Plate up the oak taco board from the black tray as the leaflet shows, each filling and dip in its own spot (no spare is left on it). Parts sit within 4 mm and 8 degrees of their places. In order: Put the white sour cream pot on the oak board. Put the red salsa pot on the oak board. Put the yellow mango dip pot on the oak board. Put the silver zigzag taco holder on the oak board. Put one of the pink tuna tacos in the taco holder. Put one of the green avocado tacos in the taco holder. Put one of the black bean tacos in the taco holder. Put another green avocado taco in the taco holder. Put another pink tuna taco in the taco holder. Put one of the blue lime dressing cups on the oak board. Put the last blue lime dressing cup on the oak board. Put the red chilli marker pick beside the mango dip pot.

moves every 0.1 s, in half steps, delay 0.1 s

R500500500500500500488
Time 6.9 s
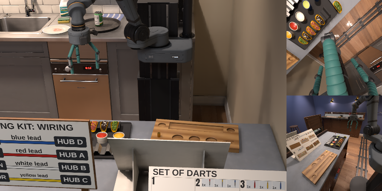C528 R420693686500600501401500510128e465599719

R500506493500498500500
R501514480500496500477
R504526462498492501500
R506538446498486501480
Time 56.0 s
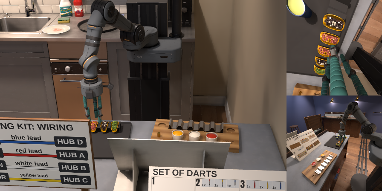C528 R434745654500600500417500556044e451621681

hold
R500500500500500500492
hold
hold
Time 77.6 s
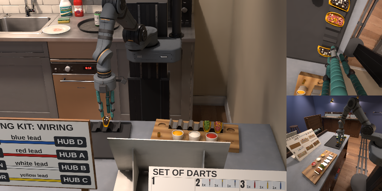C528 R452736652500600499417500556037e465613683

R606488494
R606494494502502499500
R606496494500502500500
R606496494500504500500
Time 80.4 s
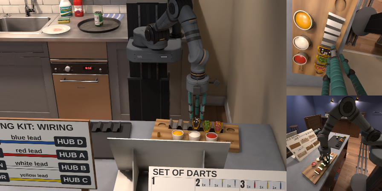C528 R555740645501600500423501564037e537620679

R500512500
hold
hold
hold
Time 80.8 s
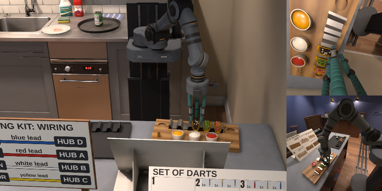C528 R555742645501600500423501564037e538622678

R500500500500500500506
hold
hold
hold
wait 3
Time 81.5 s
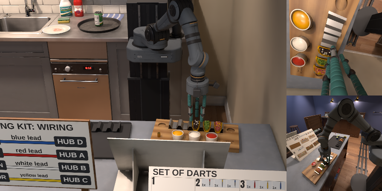C528 R555742645501600500423501564043e538622678

hold
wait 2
R500490507
R499478513500500500513
R487468513
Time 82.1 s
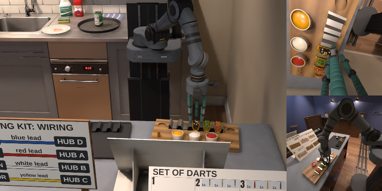C528 R555741646501600500423501564043e538621679

R468464509
R435476506502498499500
R406490508
R392500510500498500500
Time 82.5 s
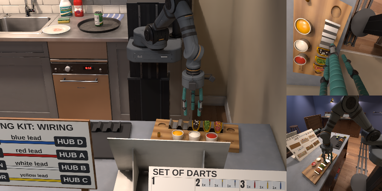C528 R548735648501600499422501563056e531615682

R392502510
R392502510501498502500
R392504510501496502500
R392504510
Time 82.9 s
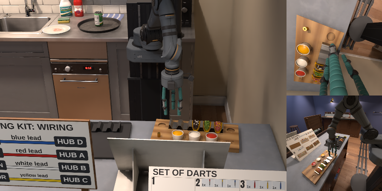C528 R524735651501600499422502562056e516611682

R392502510501498502500
R392502510501498502500
R392504510
R392504510500498500500
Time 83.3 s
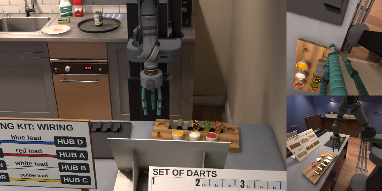C528 R500736653501600500420501560056e499610681

R392504510500496500500
R392502510
R392502510501498502500
R392504510
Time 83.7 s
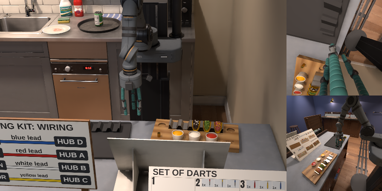C528 R477736655502600500419502558056e481610683

R392504510499498503500
R392502510
R392502510500496500500
R392504510
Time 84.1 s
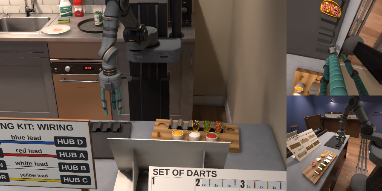C528 R453737658501600500418501557056e465612685

R392504510499498503500
R392502510499498503500
R394502509
R391502508498498501500
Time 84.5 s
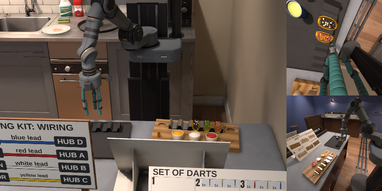C528 R430738660501600500416501555056e449616689

R391504508498496501500
R392504510
R392502510501498502500
R392502510499498503500
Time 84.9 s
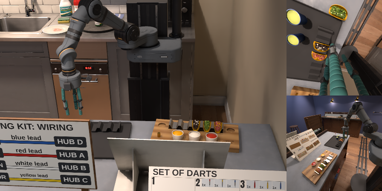C528 R406738663501600500415501553056e434622693

R394504509498498501500
R403508508498498501500
R416510506499498503500
R440512503499498503500
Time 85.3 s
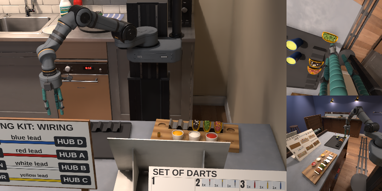C528 R383739665502600500415501552056e420633696

R465512501
R483508499
hold
hold
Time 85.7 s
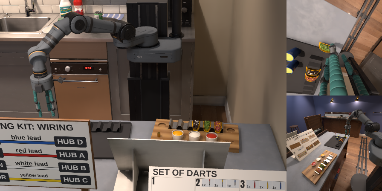C528 R374742666501600500414501551056e415640697

hold
R502516499
R502532499
R501536497
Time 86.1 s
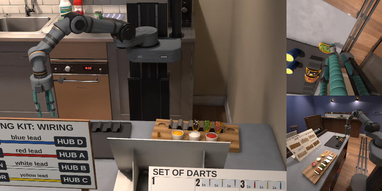C528 R374743666500600500414500551056e415640697

R499530498
R500518500
R500506500498500501500
R500500500
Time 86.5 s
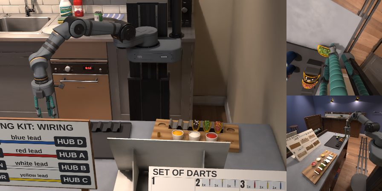C528 R374749666500600500414500551056e414644696

R500498500500500500479
hold
hold
hold
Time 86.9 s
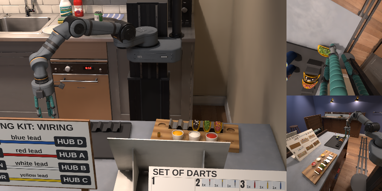C528 R374749666500600500414500551052e414644696

hold
hold
R500500500500500500495
hold
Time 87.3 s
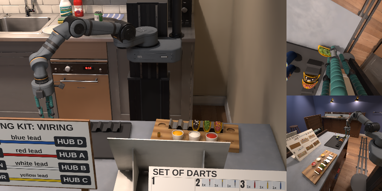C528 R374749666500600500414500551038e414644696

hold
hold
R500500500500500500507
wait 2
R500484500
